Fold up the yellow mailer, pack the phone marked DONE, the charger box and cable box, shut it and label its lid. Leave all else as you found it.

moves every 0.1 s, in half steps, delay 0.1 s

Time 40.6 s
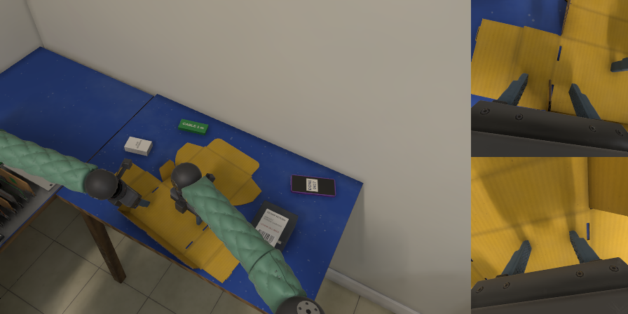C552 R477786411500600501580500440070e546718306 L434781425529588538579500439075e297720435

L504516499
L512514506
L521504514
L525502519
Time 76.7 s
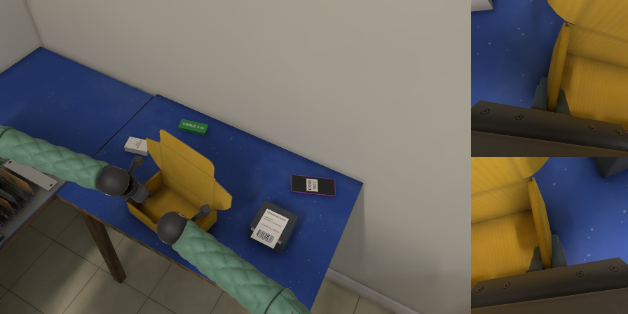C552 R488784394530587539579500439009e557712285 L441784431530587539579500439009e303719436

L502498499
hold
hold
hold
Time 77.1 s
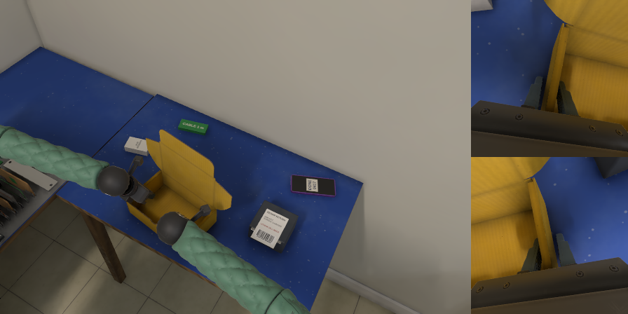C552 R487784395530587539579500439026e557712285 L441783431530587539579500439026e303719436

R503510500505500496500 L500496500
R502476499494500505500 L500478500494498505500
R502434496478500514500 L499456498482498513500
R499398496471500522500 L495428494473500521500
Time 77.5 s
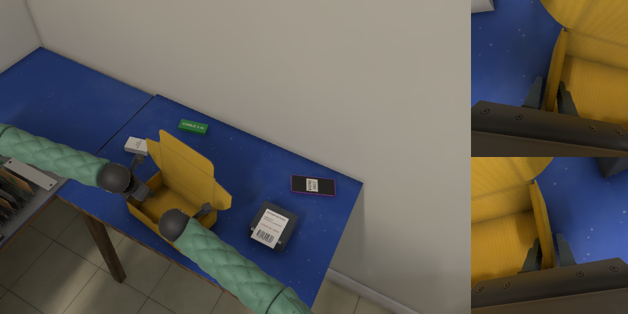C552 R488781395526590534579500439026e558711284 L442781431527589536579500439026e304719437

R499396488470500523540 L491410492470502523540
R522418476476506521540 L488414504474510522540e524448515
R550448467484514515540 L484430522479520521540
R575480456492520509540 L473464551488534517540
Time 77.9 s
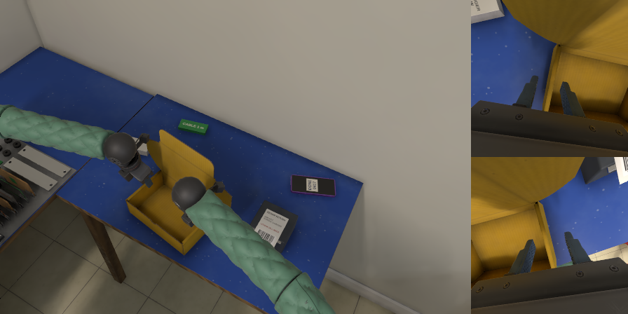C552 R491763392512598515577500436064e560700284 L439765432514598517576500435052e307708440

R591496451495522506540 L465488577494550512522
R597504449498524504523 L458500590496558511500
R590502457500524503500 L458500587497558510500
R589502472498524504500 L460502586499558508500
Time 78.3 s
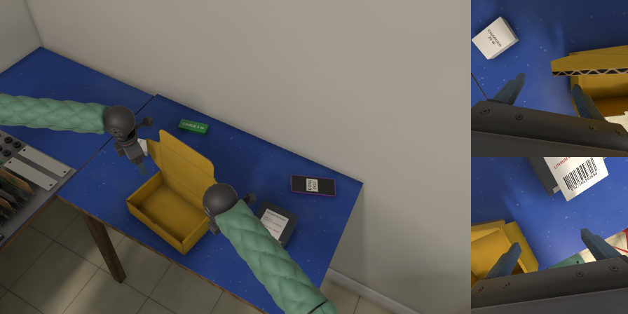C552 R509762382510599511566501425108e564698268 L432762448508599507548502412084e301703439

R588502491498526504500 L461502587499558508500e496486501
R581502514498524504500e500498500 L468502584497558510500
R575502533498524504500 L476502584497558510500
R574500554500524503500 L490504593497558510500
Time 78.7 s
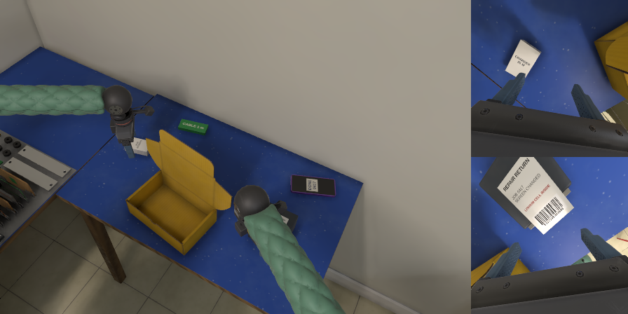C552 R528763382508599507551502414108e566698259 L425762467504600502507502400084e298699439

R569500568500524503500 L504506595499554508500
R568500576500524503500 L507502562499534506500
R568500579500526503500 L501498522501512502500
R565498579500524503500
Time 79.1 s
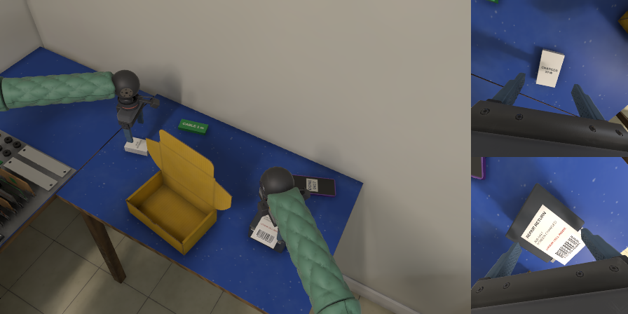C552 R543764398506600505534502406108e564698268 L425764483499600499476499403084e305699441

R564496577500524503500
R565496579498524501500
R567500582498524501500
R567500582500524503500
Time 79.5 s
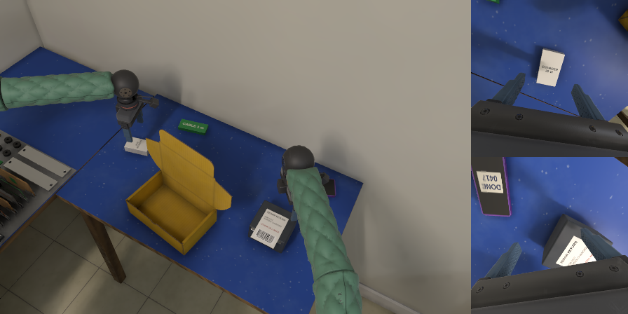C552 R557763415504600502517501401108e560699284 L424764482500600500476500403084e304699441

R568500579500524503500
R568496579500524503500
R564496577501524502500
R555496569500520500500
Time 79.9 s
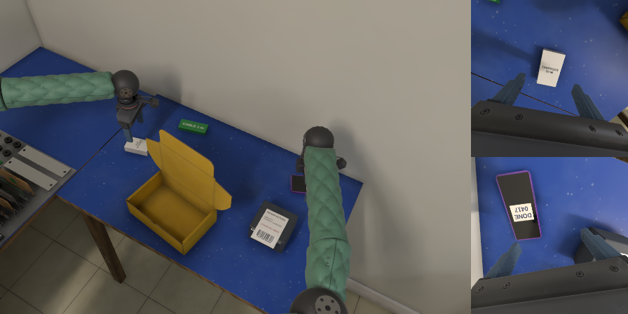C552 R572764432501600500499500400108e551700304 L424764483500600500476500403084e304699441

R550498562500518500500
R540498550500516500500
R524498525
L502496496
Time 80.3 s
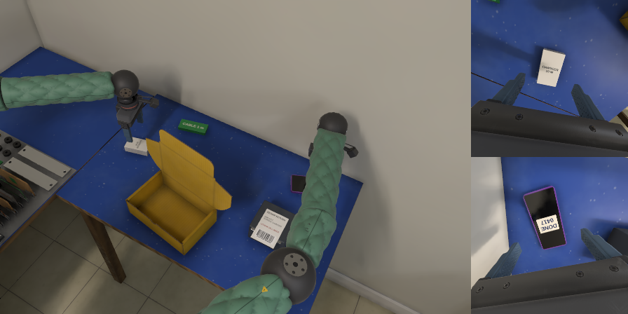C552 R582764445499600499485499401108e537699325 L424764483500600500476500403084e304699441

hold
hold
hold
hold
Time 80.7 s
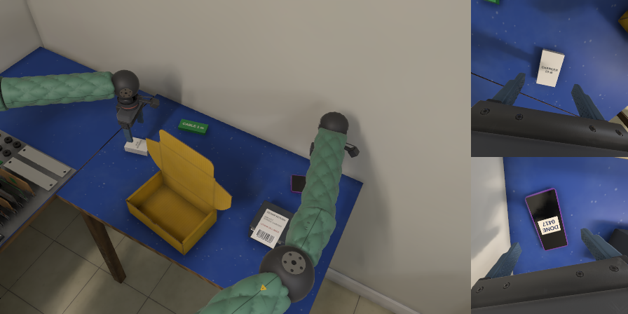C552 R583764445500600500486500401108e536698326 L425764482500600500476500403084e304699441

L497498500
hold
L500496497
hold
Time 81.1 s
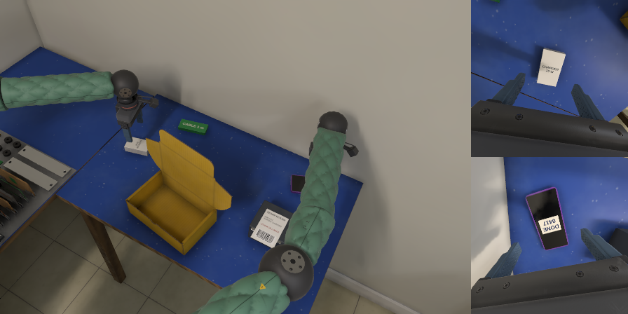C552 R582764446500600500486500401108e536698326 L424764483500600500476500403084e304699440

hold
R499504496
R502536496500496500500
R505570494500492500500
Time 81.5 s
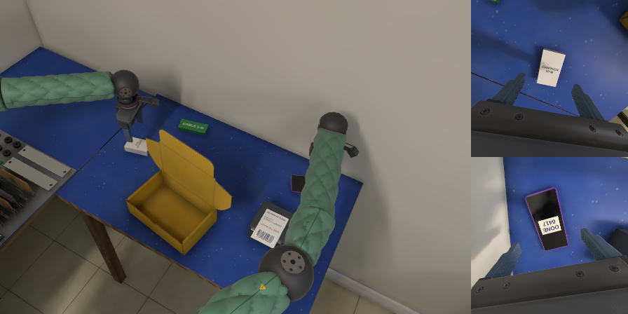C552 R583765445500600500486500401108e536699326 L424764483500600500476500403084e304699441

R504588492500494500500
R504582492500496500500
R500558493 L500496497
R498530491502500499464
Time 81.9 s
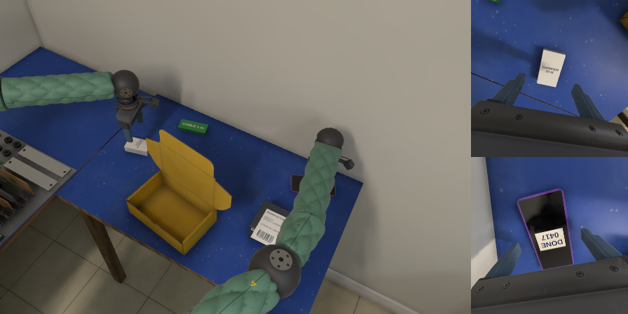C552 R584784445499600499491499400108e531707330 L424764483500600500476500403084e304699441

R497510490
R496502491
hold
hold
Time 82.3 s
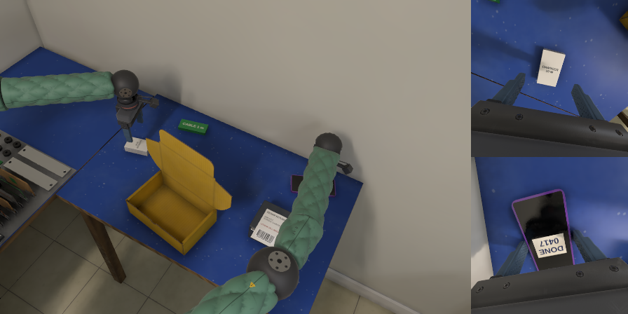C552 R584787445500600500490500400074e531709330 L424764482500600500476500403084e304699441

R496496495500500500496
hold
R497496492
hold
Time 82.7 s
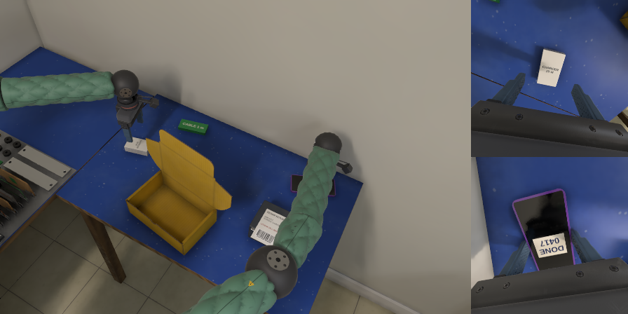C552 R584787445500600500490500400075e530709331 L424764483500600500476500403084e304699441

R497488492
R497452492
R498410494
R497390490
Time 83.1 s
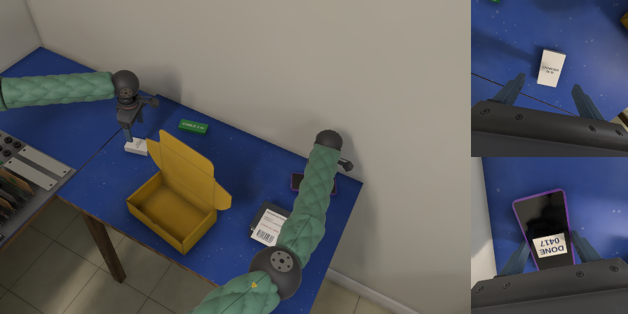C552 R584781445500600499490500400075e532707329 L425764483500600500476500403084e304699441

R489398486501500502500
R475426467501504502500
R454458447501506502500
R443486428498508501500
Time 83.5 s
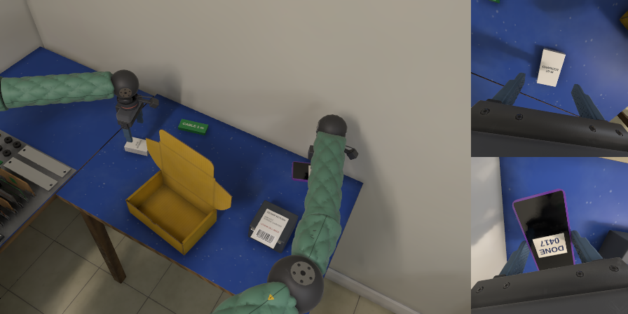C552 R580763440500600500488500401075e541698320 L424764483500600500476500403084e304699441

R433494418498510501500
R429498416500510503500
R430498415500510503500
R428500414498510501500
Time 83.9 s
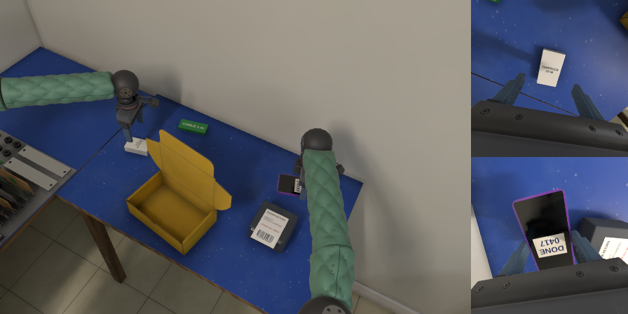C552 R566762424500600500482500402075e554699299 L424764483500600500476500403084e304699441

R429500416498510501500e522508440
R429500416500510503500e521504441
R429500413500512503500
R430498415500512500500
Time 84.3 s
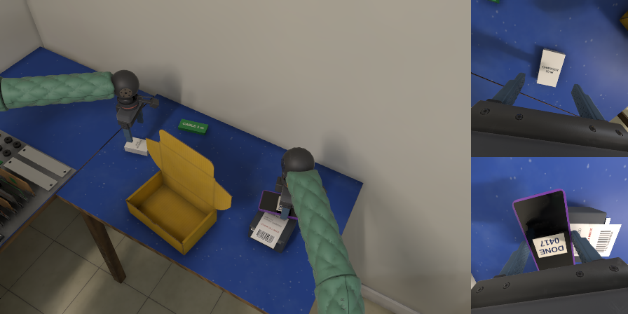C552 R551762406500600500474500403075e561699281 L424764483500600500476500403084e304699441

R429498416500510500500
R427500414498510501500
R429500416500510503500
R427500420500510503500
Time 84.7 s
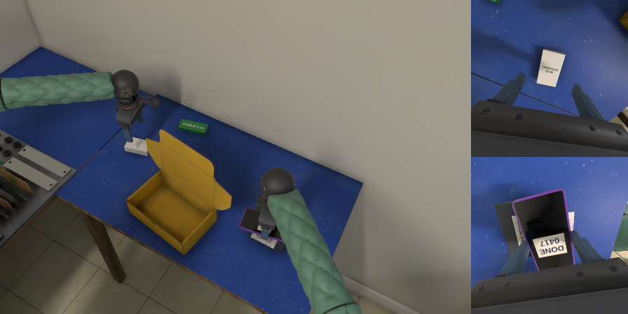C552 R536762389501600500467501406075e564700266 L424764482500600500476500403084e304699441

R426498426498510501500
R425498444498510501500
R423500461498510501500e498506507
R420500488498510501500e494510532
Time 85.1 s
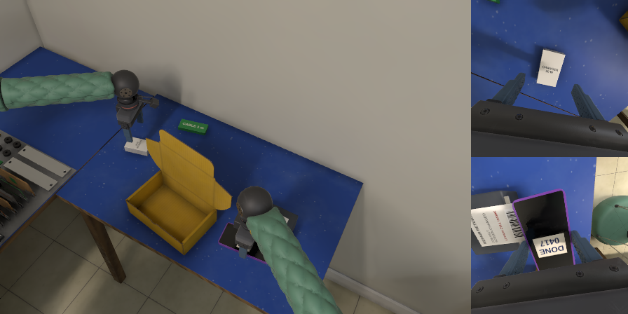C552 R521762375500600500460500408075e566701257 L424764482500600500476500403084e304699441

R418498512500510500500e489512558
R413500534500510500500e483516583
R413496551500510500500e480514593
R410496561501510502500
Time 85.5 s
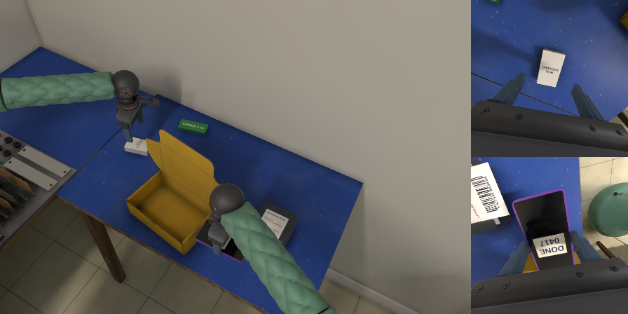C552 R503763379500600500453500412075e564702266 L424764483500600500476500403084e305699441

R412496562501510502500
R412498562500510500500
R415498560500510500500
R413496561500510500500
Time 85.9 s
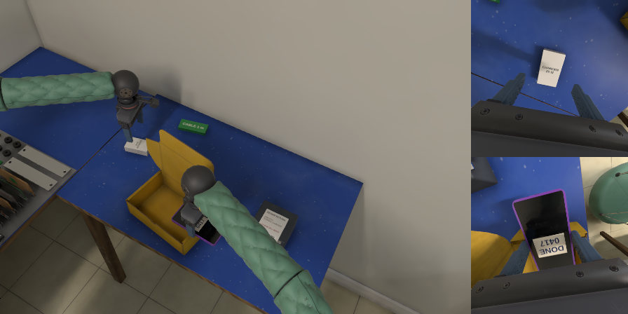C552 R485763393500600499446499416075e558705286 L424764483500600500476500403084e305699441

R415496560503510500500
R413496561503510500500e447508598
R420496556500508500500
R449494536500506500500
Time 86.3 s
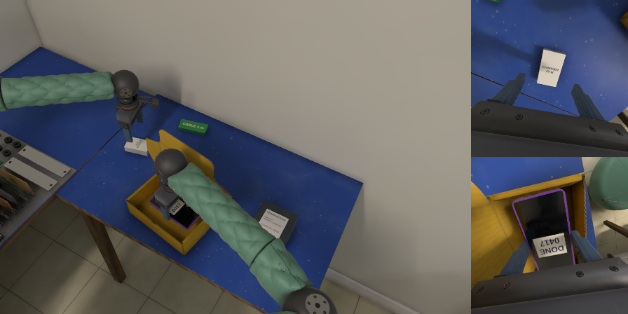C552 R466763406500600500440500420075e548707306 L424764483500600500476500403084e305699441

hold
hold
hold
hold
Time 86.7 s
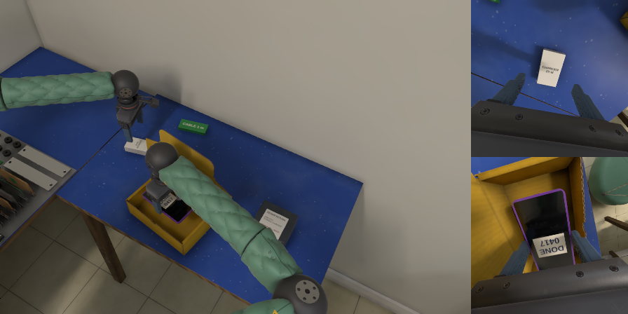C552 R462763409500600500439500421075e544707313 L424764483500600500476500403084e305699441

hold
R500498497
hold
hold
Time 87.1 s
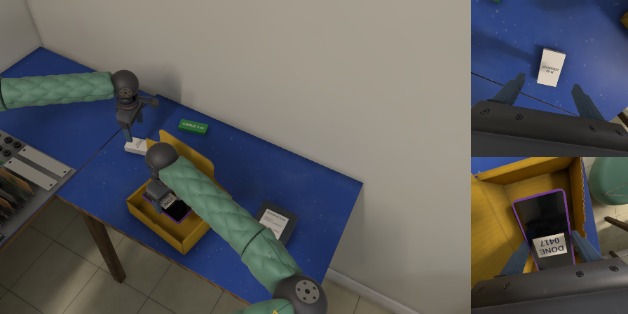C552 R462763409500600500439500421075e544707313 L424764483500600500476500403084e304699441

hold
R502534496 L505532496
R502572496 L508570497e528532501
R502590499 L505590496500502500500e527540499
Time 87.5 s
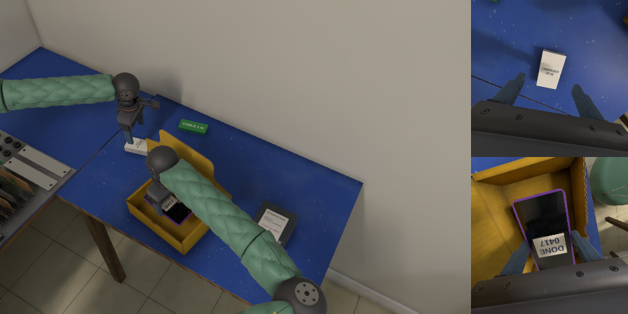C552 R462769409500600499439499421075e544709313 L425769482500600500476500403084e305700441

R502584499 L503586498e523542497
R500562497 L500560497e522534499
R499532496502500499511 L499530496500500500465
R499512496 L499508496
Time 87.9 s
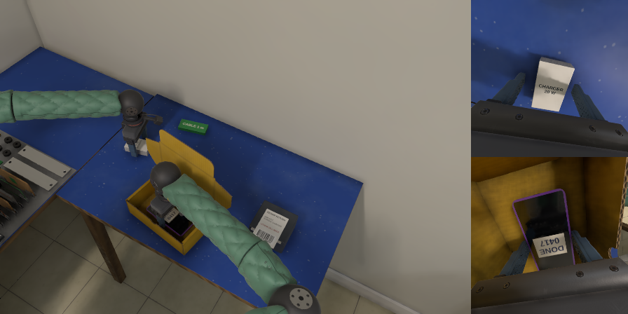C552 R462784409500600499439499421075e543718312 L425785483500600500476500403084e307707440

R499504496 L499502496
L500498497
hold
hold
R500456500 L502454499
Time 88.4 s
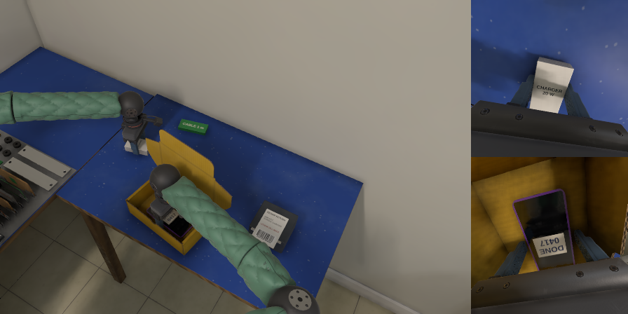C552 R462786409500600500439500421086e542719312 L425786482500600500476500403051e307708440

R500412497 L500410497
R502390496 L501390492e505462506
R506398491500496500460 L501400482500498500500e504464505
R528420481500478500460 L500426457500488500500
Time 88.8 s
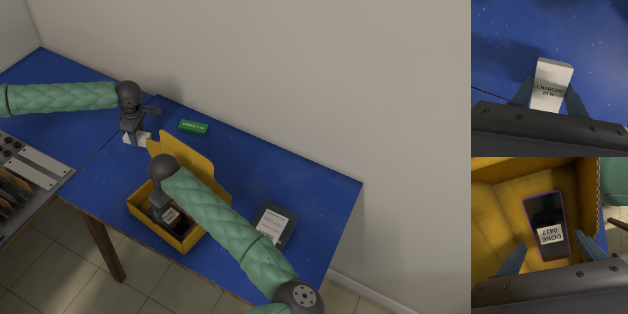C552 R462772409500600500439500421086e544712312 L425772482500600500476500403051e306702441

R555444470500456500460 L498458431500476500500
R574466459498440501460 L501484409500468500500
R584476451498432501460 L503492398500466500500
R591480448500428500460 L502498390498464501500e500506500
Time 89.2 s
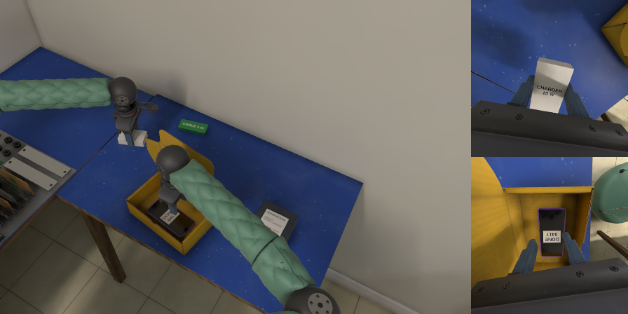C552 R472759404500600500463500407046e550703304 L425762469500600500490500400051e302699440

R591480448500426500460 L506498392498464501500e508508501
R590480449500426500478 L515498398500464500500e522514503
R589478452500426500500 L527498404500466500500e535514506
R585480460500426500500 L541500411500466500500
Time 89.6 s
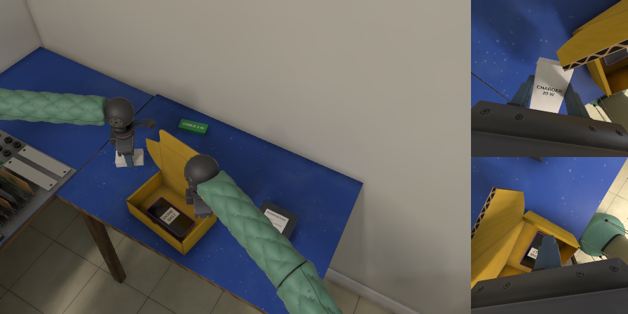C552 R492755393500600500516500401000e559698286 L427762447500600501517501401051e301700440

R584478471500426500500 L556500418498464501500
R578476491500428500500 L568500424498464501500
R577470509499428498500 L577498426499466498500
R571466531499428498500e498480517 L581498431499466498500e598516506
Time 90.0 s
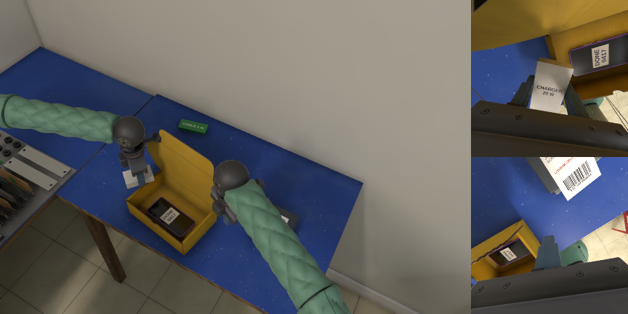C552 R510751388499600500565501424000e563695273 L438762430499600500542501409051e313703442

R566464550500428500500e492480536 L580498434500466500500e601512504
R562464566500428500500e486484551 L579496432500466500500e603516500
R555466566502432499500 L579498432500466500500e604522494
R534474542502456499500 L579498432502464499500e606520490
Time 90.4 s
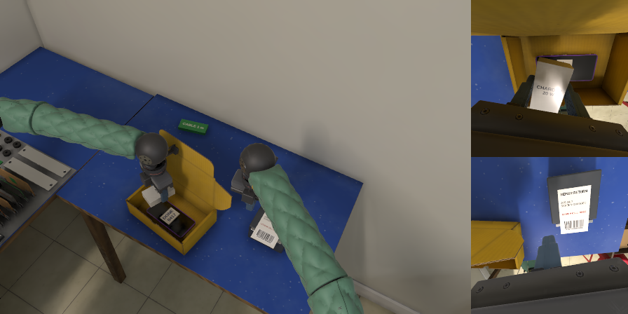C552 R525744398499600500595501468000e563690277 L456763415499600500564500423051e333706443

R510488513 L574496436502466499500e596520487
L544496459499480498500e560516490
L515496484
hold
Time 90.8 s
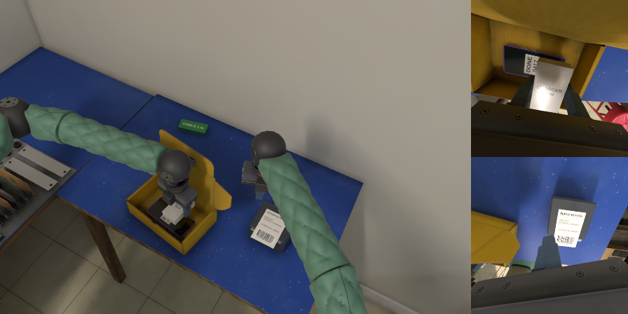C552 R530742403499600500599501487000e562689280 L471763403499600500579501439051e351708441

hold
hold
hold
L499530498
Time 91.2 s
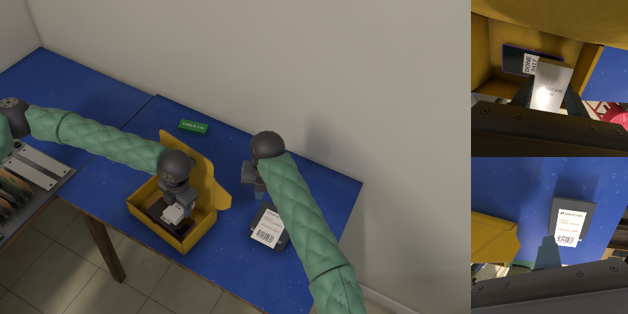C552 R529741403500600500599500486000e562689280 L471763403500600500579500439051e351709441

L497564500
L496580501
L497574502e506538491
L497556500
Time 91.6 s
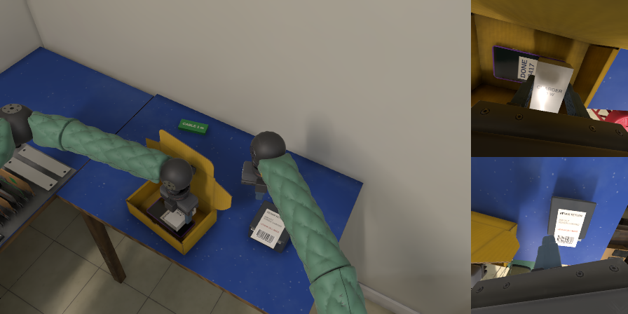C552 R530741403499600500599501486000e562689280 L471774403500600500579500439051e351715440

L497532500502500499512
L498514497
L496506498
hold
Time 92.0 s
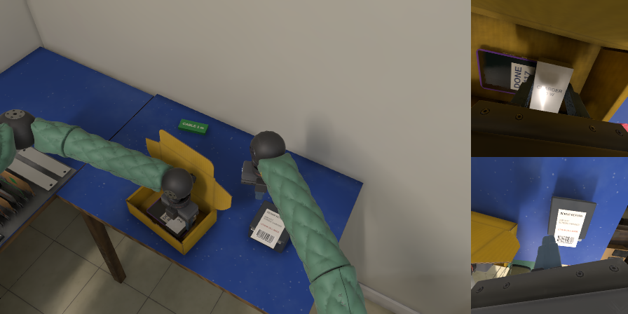C552 R530741403500600500599500486000e562689280 L471783403500600500579500439051e350718439

hold
L497500500
hold
hold
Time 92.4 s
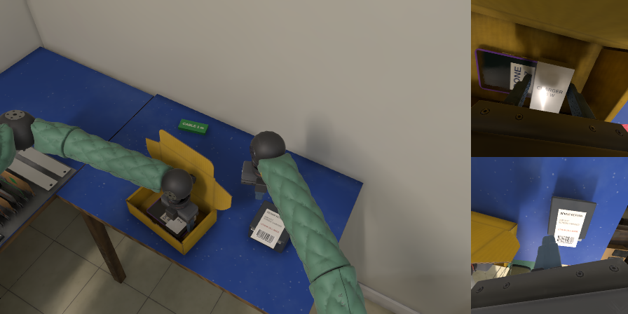C552 R530742403499600500599501486000e562689280 L471784403500600500579500439063e350719439

hold
hold
R497496500
hold
hold
L497496500
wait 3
L497452500
L496406501500500500515
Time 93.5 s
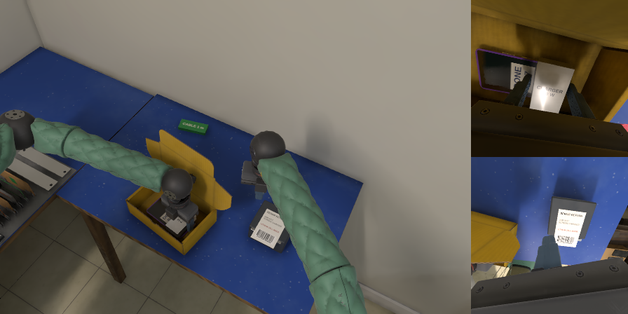C552 R530741403500600500599500486000e562689280 L471783403500600500579500439063e350719439

L491390504500502500500e498450511
L478412514500504500500e486456511
L452446536500512500500e456468511
L427478556500520500500
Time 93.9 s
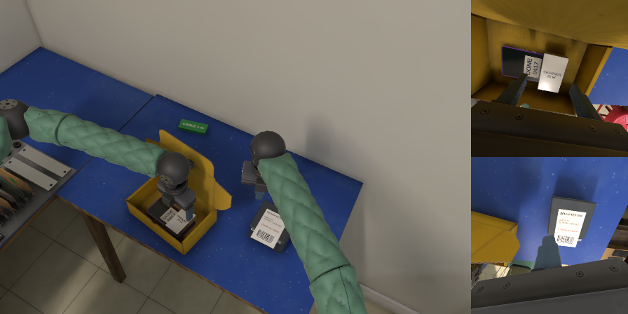C552 R530741403499600500599501486000e562688280 L469764405500600500578500438078e348709441

L414494565500524500500
L412498569500524500500
L412500569498524501500
L412500569498524501500e414492495
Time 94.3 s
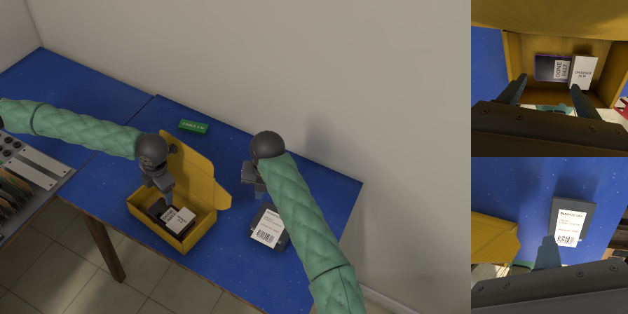C552 R529741403500600500599500486000e562689280 L453762418500600500567500426078e329706443

L414500568500522500500e417486493
L414500568503522500500e417488490
L419500569501524502500e426492488
L429500572500524500500e440496488
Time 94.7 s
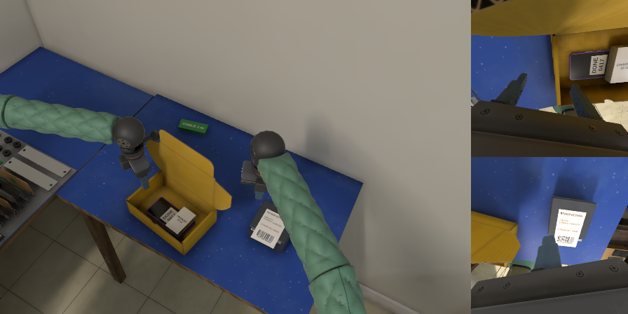C552 R529741403500600500599500486000e562689280 L434762433500600500553500415078e308703441

L448498577500524500500e461494492
L469498581500522500500
L494498588501522502500
L511498594501524502500
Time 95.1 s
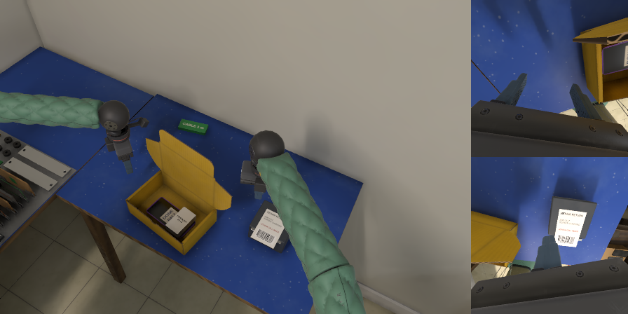C552 R529741403500600500599500486000e562689280 L423763449500600500537500407078e297701439

L530496593500524500500
L543496593502524499500e572500516
L555498589503524500500e589496518
L563498580503522500500
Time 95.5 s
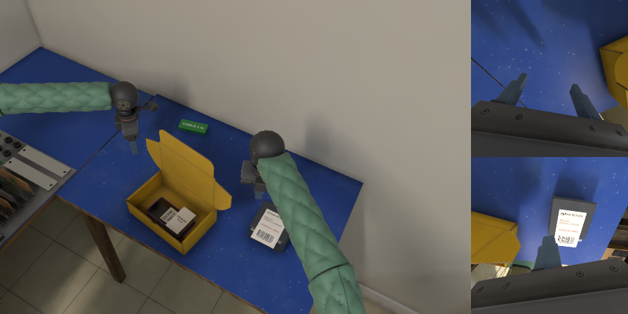C552 R529741404500600500599500486000e562689280 L428763471500600499520499402078e304700440

L572496576502522499500
L580496572502524499500
L587500565503524500500
L592500561503524500500e641504501
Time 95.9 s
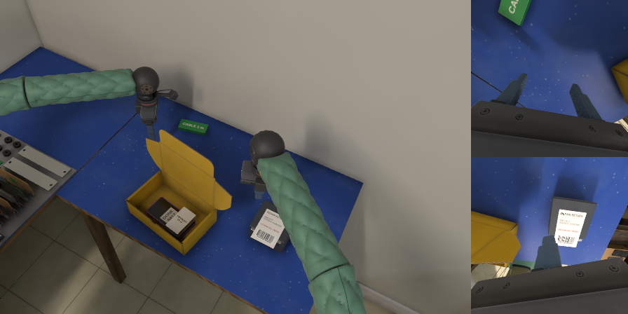C552 R529741403500600500599500486000e562689280 L442763488500600499503499400078e323700443

L593500560502524499500e646502494
L593498560502524499500e652504485
L590500559503524500500e663502477
L584498554503522500500
